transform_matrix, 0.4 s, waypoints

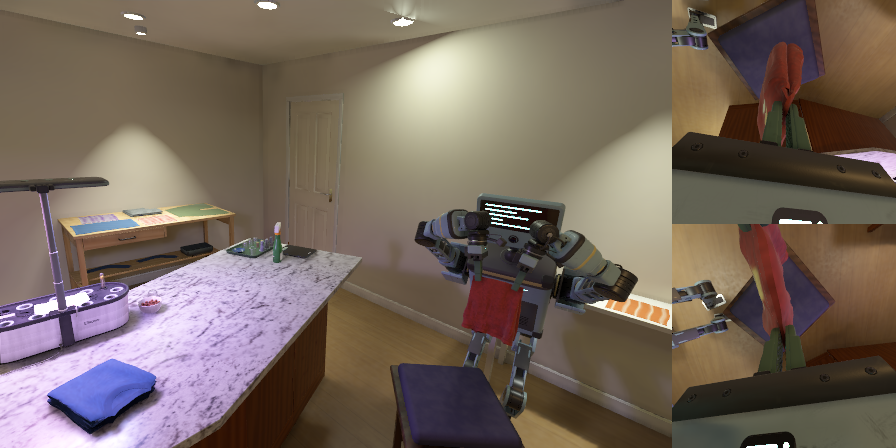R 526 -58 252, 14 19 -97, 99 0 14, 6. L 525 65 253, 13 -23 -96, 99 -1 14, 7. Base. Camera 1782 167 727, -80 -55 -25, -58 81 5
right matrix: -0.025 0.990 0.138 0.526 0.982 -0.001 0.186 -0.058 0.185 0.140 -0.973 0.252; gripper: 0.006
left matrix: 0.040 0.990 0.134 0.525 0.974 -0.009 -0.226 0.065 -0.222 0.140 -0.965 0.253; gripper: 0.007
base: 0.000 0.000 0.000

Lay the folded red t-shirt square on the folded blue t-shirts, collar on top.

right matrix: -0.024 0.990 0.137 0.526 0.983 -0.001 0.185 -0.057 0.183 0.139 -0.973 0.253; gripper: 0.007
left matrix: 0.041 0.990 0.135 0.525 0.974 -0.010 -0.227 0.066 -0.224 0.141 -0.965 0.253
base: 0.023 0.068 -0.163
